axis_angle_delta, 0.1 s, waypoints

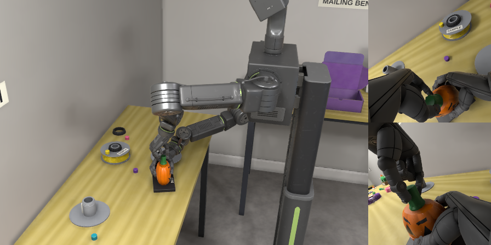R 430 92 54, -28 84 -47, 95 31 0, 52, tips 13 6 105, 18 71 105, 4 71 105, -11 69 102, -23 66 92. L 431 92 123, -31 -10 -95, -90 -29 32, 9, tips 14 -24 104, 13 -54 105, 6 -37 53, -8 -35 48, -18 -34 43. Base. Camera 84 1429 1000, 17 -87 -46, -98 -20 2

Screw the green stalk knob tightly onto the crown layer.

right position: 0.0 0.0 0.0; rotation: -0.06 -0.22 0.97 0.5; gripper: 3.8; thumb: -0.1 3.3 -0.7; index: -0.1 -1.9 -0.3; middle: -0.1 -1.0 -0.2; ring: 0.0 -0.5 -0.1; little: 0.0 0.0 0.0
left position: -0.1 0.0 0.0; rotation: -0.01 -0.01 -1.00 66.1; gripper: 0.0; thumb: 0.0 -1.3 -0.4; index: 0.2 1.4 -0.4; middle: 0.0 0.0 0.0; ring: 0.0 0.0 0.0; little: 0.0 0.0 0.0
base: 0.0 0.0 0.0
